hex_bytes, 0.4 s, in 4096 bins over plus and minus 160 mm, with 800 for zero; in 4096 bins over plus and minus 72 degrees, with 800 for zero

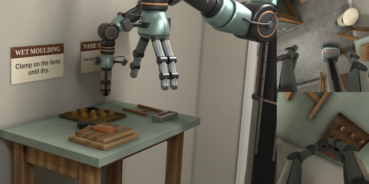R -114 373 1837, 0 100 0, 1 0 -100, 19, tips 0 -18 145, 12 18 146, -12 18 146. L 36 174 1019, 0 100 0, -51 0 86, 126, tips 0 75 145, 12 -74 147, -12 -74 147. Base. Camera 469, 1 20 98, 100 -5 0

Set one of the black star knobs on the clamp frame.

8CAC9A8017F97F4674F7D8007DB81A80081980D80081980E800800800800800800000800800800800800800800800800800800800
